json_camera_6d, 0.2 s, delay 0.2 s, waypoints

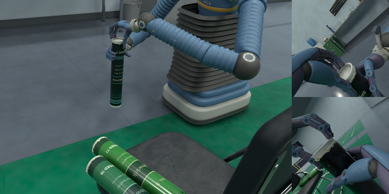R -126 -226 1531, 38 47 -79, -92 10 -38, 62, tips 10 6 146, 22 84 142, 7 82 143, -10 87 137. L -137 -293 1505, -41 61 68, 65 72 -25, 69, tips 15 1 143, 23 -83 142, 6 -85 142, -10 -80 138. Camera 1080, 7 -86 -50
{"right": {"position": [-0.126, -0.226, 1.531], "rotation": [0.099, -0.874, -0.476, -0.920, 0.103, -0.379], "gripper": 0.062, "thumb": [0.010, 0.006, 0.146], "index": [0.022, 0.084, 0.142], "middle": [0.007, 0.082, 0.143], "ring": [-0.010, 0.087, 0.137]}, "left": {"position": [-0.137, -0.293, 1.505], "rotation": [0.637, -0.340, 0.692, 0.652, 0.717, -0.248], "gripper": 0.069, "thumb": [0.015, 0.001, 0.143], "index": [0.023, -0.083, 0.142], "middle": [0.006, -0.085, 0.142], "ring": [-0.010, -0.080, 0.138]}}

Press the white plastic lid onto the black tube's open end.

{"right": {"position": [-0.126, -0.226, 1.531], "rotation": [0.100, -0.873, -0.477, -0.918, 0.104, -0.383], "gripper": 0.048, "thumb": [0.012, 0.023, 0.147], "index": [0.022, 0.067, 0.140], "middle": [0.006, 0.075, 0.140], "ring": [-0.010, 0.083, 0.136]}, "left": {"position": [-0.137, -0.292, 1.505], "rotation": [0.636, -0.341, 0.692, 0.644, 0.728, -0.234], "gripper": 0.069, "thumb": [0.015, 0.000, 0.144], "index": [0.023, -0.082, 0.142], "middle": [0.006, -0.083, 0.142], "ring": [-0.010, -0.080, 0.138]}}
